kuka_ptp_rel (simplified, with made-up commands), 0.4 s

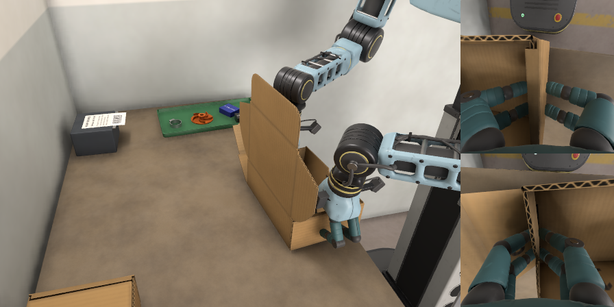R joints 4 11 -35 93 8 -84 -58, 390 -101 28, 11 0 -99, -5 100 0, 0, tips 19 -6 131, 19 7 131, -19 7 130, -19 -6 130. L joints 8 28 -44 97 33 -75 -43, 360 112 22, 2 -19 -98, -9 98 -19, 17, tips 19 16 107, 19 -17 107, -19 -16 109, -19 16 107. Torso joints 818. Base. Camera 666 578 554, -19 -81 -55, -97 23 -1

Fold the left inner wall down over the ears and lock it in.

L: PTP_REL {A1 -1.29, A2 1.33, A3 1.52, A4 0.27, A5 3.72, A6 3.16, A7 -2.75}
L: GRIP(1.9)
L: SET_thumb({thumb_x 0.0, thumb_y -1.4, thumb_z -0.5})
L: SET_index({index_x 0.0, index_y 3.8, index_z -1.8})
L: SET_middle({middle_x 0.0, middle_y 3.1, middle_z -2.9})
L: SET_ring({ring_x 0.0, ring_y -1.3, ring_z -0.9})
